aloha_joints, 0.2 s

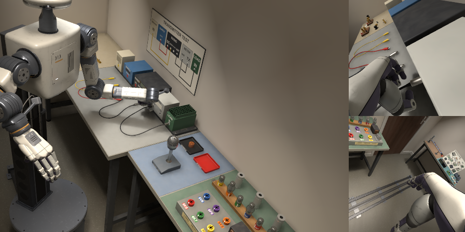R joints 3 66 36 117 72 -99 12, 422 -480 436, 0 0 -100, 100 0 0, 96, tips 15 -12 123, 21 106 124, 4 106 125, -13 107 122, -28 104 102. L joints 0 11 22 92 -32 -108 119, 322 532 44, 7 22 -97, 83 -55 -7, 15, tips 17 -26 108, 17 -68 107, 6 -44 73, -10 -41 65, -21 -40 58. Torso joints 836. Base. Camera 1001 -1083 1270, -24 78 -58, 90 41 17
[0.008, 0.197, 0.388, 1.609, -0.556, -1.890, 2.081, 0.15, 0.017, -0.026, 0.108, 0.017, -0.068, 0.107, 0.006, -0.044, 0.073, -0.010, -0.041, 0.065, -0.021, -0.040, 0.058, 0.055, 1.144, 0.631, 2.045, 1.254, -1.725, 0.203, 1.00, 0.015, -0.012, 0.123, 0.021, 0.106, 0.124, 0.004, 0.106, 0.125, -0.013, 0.107, 0.122, -0.028, 0.104, 0.102, 0.836, 0.000, 0.000, 0.000]

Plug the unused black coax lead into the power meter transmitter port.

[0.007, 0.196, 0.387, 1.611, -0.557, -1.889, 2.082, 0.16, 0.017, -0.026, 0.106, 0.017, -0.069, 0.107, 0.006, -0.044, 0.073, -0.010, -0.041, 0.065, -0.021, -0.039, 0.059, 0.054, 1.143, 0.633, 2.045, 1.254, -1.726, 0.202, 1.00, 0.015, -0.012, 0.123, 0.021, 0.106, 0.124, 0.004, 0.106, 0.125, -0.013, 0.107, 0.122, -0.028, 0.104, 0.102, 0.836, 0.000, 0.000, 0.000]
